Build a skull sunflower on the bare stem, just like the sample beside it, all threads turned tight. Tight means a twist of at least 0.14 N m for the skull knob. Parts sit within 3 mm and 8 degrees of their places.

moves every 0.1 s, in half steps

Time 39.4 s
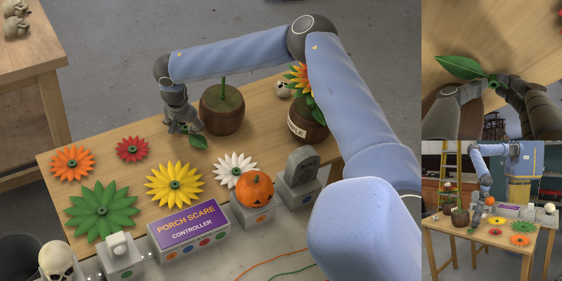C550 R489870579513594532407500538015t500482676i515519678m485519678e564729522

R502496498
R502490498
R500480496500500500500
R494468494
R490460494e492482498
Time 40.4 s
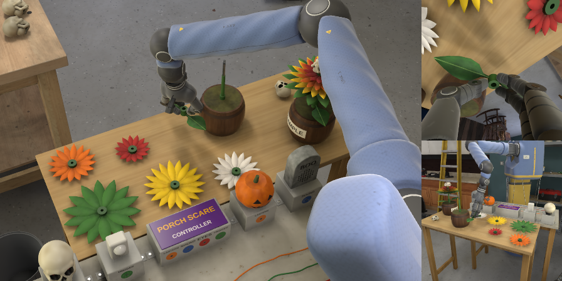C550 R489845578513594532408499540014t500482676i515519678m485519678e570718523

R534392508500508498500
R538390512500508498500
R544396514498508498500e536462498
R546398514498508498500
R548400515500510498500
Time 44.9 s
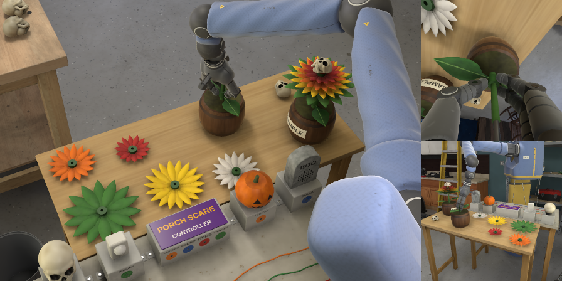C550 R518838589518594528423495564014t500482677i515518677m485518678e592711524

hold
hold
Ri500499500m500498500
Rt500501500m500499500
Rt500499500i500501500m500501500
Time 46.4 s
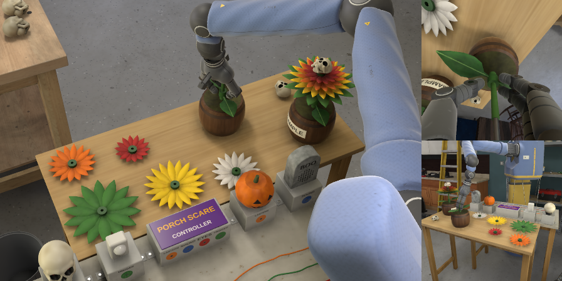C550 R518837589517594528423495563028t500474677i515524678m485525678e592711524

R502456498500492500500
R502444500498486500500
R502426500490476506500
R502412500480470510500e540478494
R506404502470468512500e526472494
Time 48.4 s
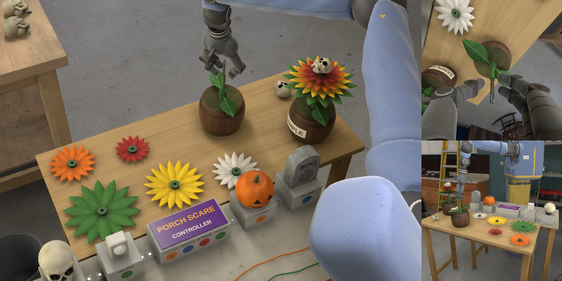C550 R517820590514597520418500558028t500474677i515524678m485525678e598705523

R496574494524536482500
R496568494516524486500
R500556496510512494500
R502542496
R506530496
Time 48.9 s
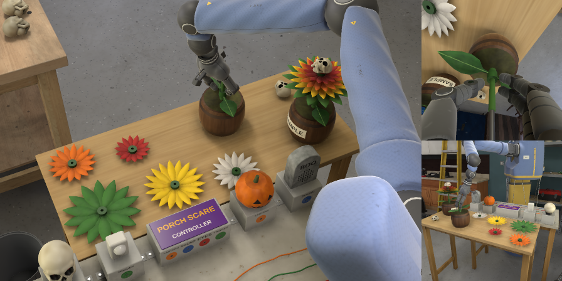C550 R518836590526593527429500570028t500474677i515524678m485525678e584710523

R502522494500500500500
R498510496
R498502496
hold
hold
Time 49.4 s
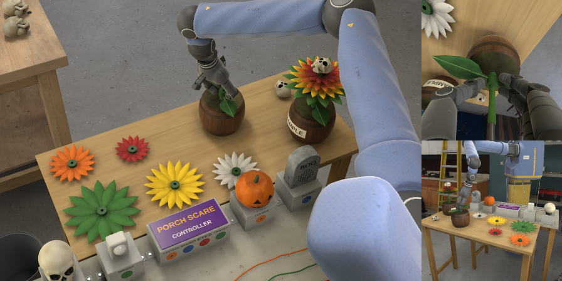C550 R517839590526593527429500570028t500474677i515524678m485525678e583712524

hold
hold
Rt500505500i500496500m500495500
hold
Rt500505500m500495500
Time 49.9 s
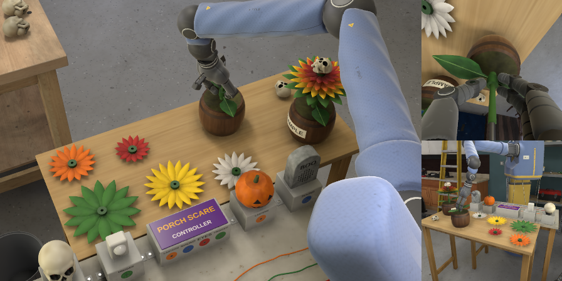C550 R517839590526593527429500570021t500478677i515521678m485521678e583712524

Rt500505500i500496500m500495500
Rt500505500i500496500m500495500
Rt500505500i500496500m500495500
Rt500499500i500496501m500500499
Rt500503499i500499500m500498499
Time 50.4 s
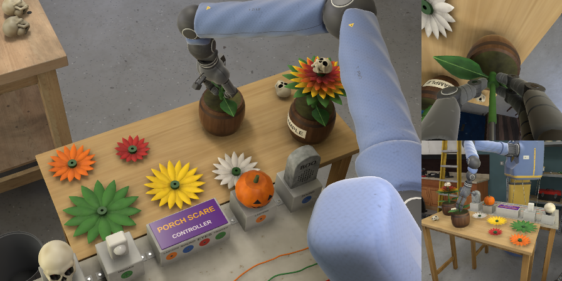C550 R517838590526593527429500570016t500480677i515518679m485519678e583712524

Rt500504498i500499499m500497498
Rt500505498m500496499
R502496498500494500500i500499499e494500500
R502496496500480500500e510496500
R502494496500472500500t500504499
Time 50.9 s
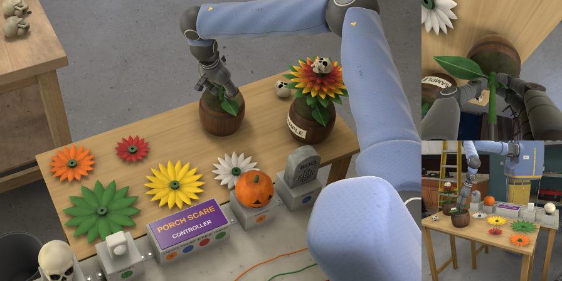C550 R518839590524593529422500563015t500481677i515518678m485518678e585711524

R502494496500470500500
R502496496500476500500
hold
R500496498
hold
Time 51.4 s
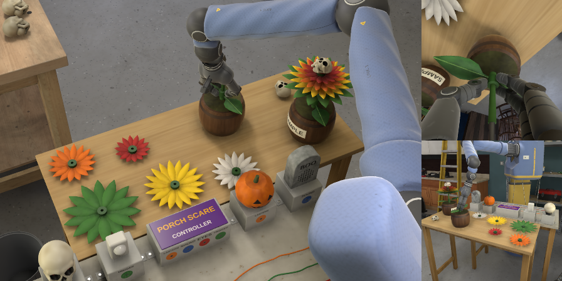C550 R518839590520593532415500552015t500481677i515518678m485518678e590711524

hold
Rt500502500m500499500
Rt500501500i500499500m500501500
Rt500499500i500502500m500502500
Rt500497500i500503500m500503500
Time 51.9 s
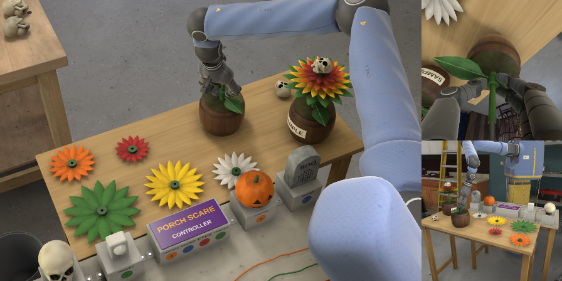C550 R518838590520593532415500552017t500480677i515519678m485519678e590711524

Rt500496500i500505500m500504500
Rt500494499i500505500m500505500
hold
hold
Rt500499500
hold
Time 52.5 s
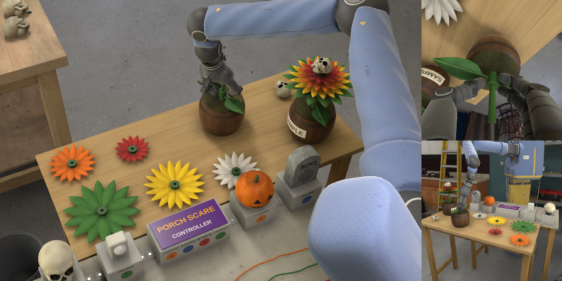C550 R518838590520593532415500552028t500474676i515524678m485524678e590711524

R500490496
R500478498
R502464498500496500500
R502452498500492500500
R502438498496488504500e528480496
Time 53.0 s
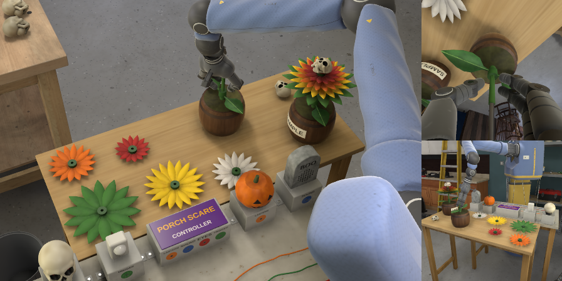C550 R517831590518593532413500549028t500474677i515524678m485524678e593709523

R504420498484484510500
R506408500472482514500
R504404504464480516500
R502410504464482514500
R500424502466484512500e474478500
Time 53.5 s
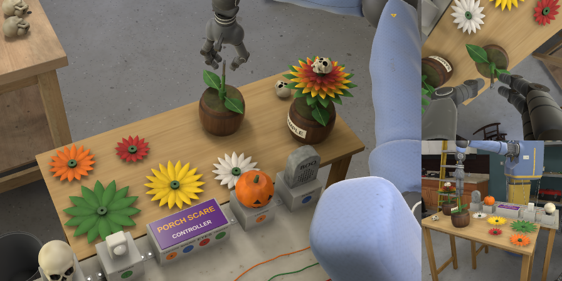C550 R518808590502600508406499533028t500474677i515524678m485524678e603703522

R498448500476490508500
R500472498
hold
hold
hold
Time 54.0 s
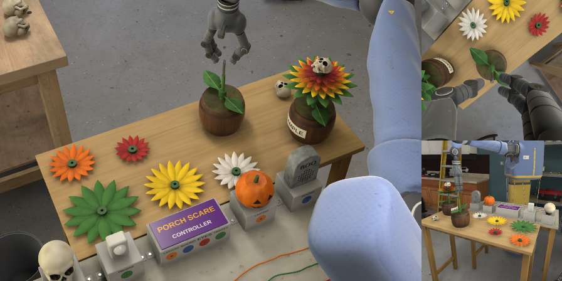C550 R518804591500600500405500531028t500474677i515524678m485524678e601701522

hold
R500496496500498500500i500501500
Rt500491504i500510504m500510503
R500496496500500500500t500473507i500530506m500527505
Rt500447503i500552503m500550503
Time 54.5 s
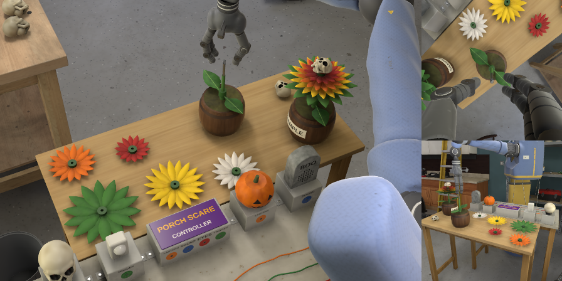C550 R518804591500600500405500530060t500458682i515541683m485540682e601701522

Rt500447498i500554497m500552498
Rt500462494i500536495
Rt500481495i500521495m500523495
Rt500490496
Rt500494498
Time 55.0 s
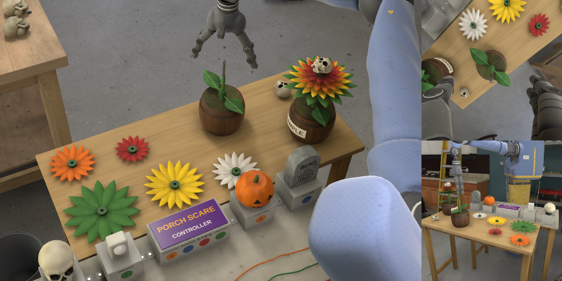C550 R518804591500600500405500530152t500409677i515590678m485590679e601701522

R498496492t500502499i500497499m500497499
R486494480t500512500i500488500m500488500
R468492462
R449498443500498500500t500511499i500489499m500489499
R437508431t500508499i500490499m500490499
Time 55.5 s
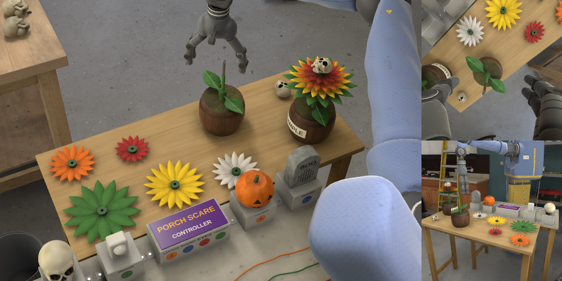C550 R509804582500600500404500529132t500421677i515576678m485576678e599700522

R431518425500496500500t500507500i500489500m500489500e464498502
R431524423500496500500t500506500i500488500m500488500
R431530423500496500500t500506500i500487500m500488500
R431536425498496502500t500507500i500488500m500488500
R431538427498496502500t500508500i500488500m500488500e450510501
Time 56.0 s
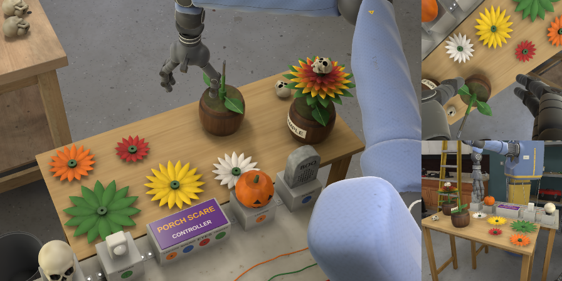C550 R490813563500600500403500526104t500432677i515559678m485558678e589701522

R433542427500496502500t500509500i500488500m500488500
R433542427500496502500t500509500i500488497m500488497
R435546427498496500500t500509500i500488492m500488492
R433546427500496500500t500509500i500488487m500488487e434518497
R435548429500496502500t500510500i500487485m500488485e434516495
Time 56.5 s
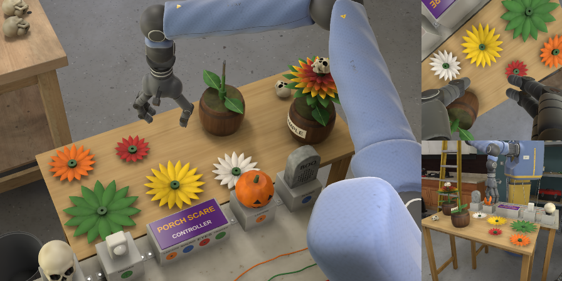C550 R472826544501600501403500523071t500445677i515539668m485539668e574704522

R437550429500496502500t500510498i500489489m500489489
R437550429500496502500t500512490i500490494m500490494
R437550429500496502500t500512485i500491498m500490498
R437552431500496502500t500512485i500495500m500495500
R437552431500496502500t500511490i500495500m500496500e426528485
